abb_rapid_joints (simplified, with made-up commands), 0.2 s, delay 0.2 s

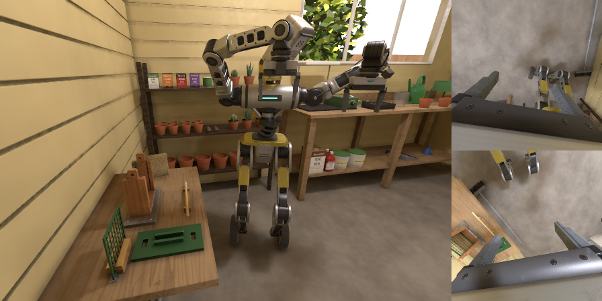R joints 132 9 -100 76 -49 98 -114, 403 3 424, 0 0 -100, 0 100 0, 110. L joints 3 120 20 115 127 -95 32, 313 340 370, 0 0 -100, 0 -100 0, 110. Torso joints 350. Base. Camera 1182 -87 514, -92 -12 -37, -13 99 -1
T_ROB_R: MoveAbsJ [132.1,9.1,-100.3,75.8,-49.0,97.8,-114.3], v10, fine, tool0;
T_ROB_R: g_MoveTo 110.0;
T_ROB_L: MoveAbsJ [2.5,119.9,20.2,115.3,126.7,-95.4,31.9], v10, fine, tool0;
T_ROB_L: g_MoveTo 110.0;
Set_torso [350.3];
Set_base [0.0,0.0,0.0];

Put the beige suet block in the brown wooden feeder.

T_ROB_R: MoveAbsJ [132.0,9.2,-100.4,75.8,-49.1,97.8,-114.5], v150, fine, tool0;
T_ROB_L: MoveAbsJ [2.1,120.1,20.4,115.1,126.8,-95.2,31.8], v200, fine, tool0;
Set_base [23.8,-1.3,-3.9];
